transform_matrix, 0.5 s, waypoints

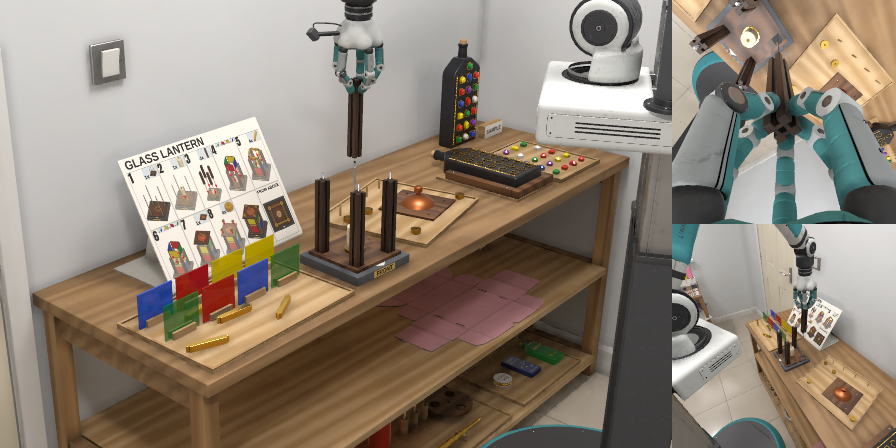R 568 -119 394, 1 -5 -100, -49 -87 4, 16, tips 0 -20 146, 16 -4 145, 7 13 144, -7 13 144, -16 -4 145. Base. Camera 100 2000 988, 22 -89 -39, -97 -24 1
matrix: 0.871 -0.492 0.007 0.568 -0.491 -0.870 -0.052 -0.119 0.032 0.042 -0.999 0.394; gripper: 0.016; thumb: 0.000 -0.020 0.146; index: 0.016 -0.004 0.145; middle: 0.007 0.013 0.144; ring: -0.007 0.013 0.144; little: -0.016 -0.004 0.145
base: 0.000 0.000 0.000

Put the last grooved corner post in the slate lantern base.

matrix: 0.869 -0.496 0.006 0.567 -0.495 -0.867 -0.053 -0.118 0.032 0.043 -0.999 0.381; gripper: 0.018; thumb: 0.000 0.014 0.119; index: -0.024 0.003 0.109; middle: 0.005 -0.019 0.125; ring: -0.006 -0.017 0.126; little: 0.025 0.001 0.109
